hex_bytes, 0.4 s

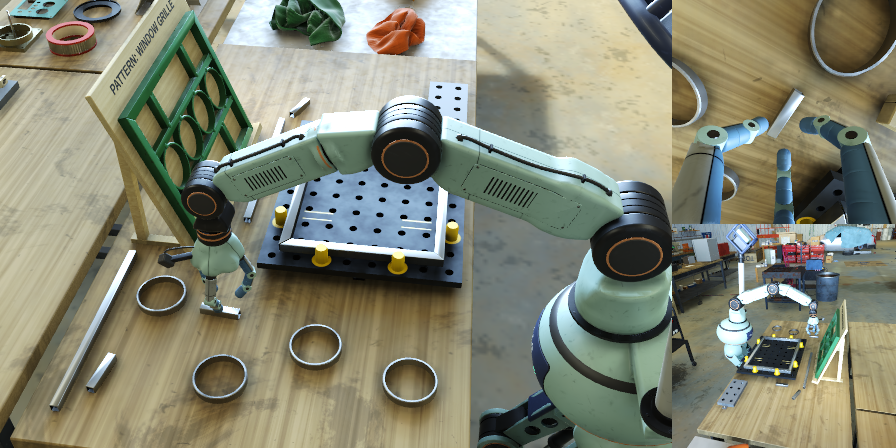R -217 1048 980, 0 100 0, 22 0 98, 42, tips 0 -29 147, 24 15 146, -25 14 147. Base. Camera 1098, 0 67 75, 100 1 0

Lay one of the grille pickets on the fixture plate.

8238129117FA7E681CB53800800800800800800800800800800800800
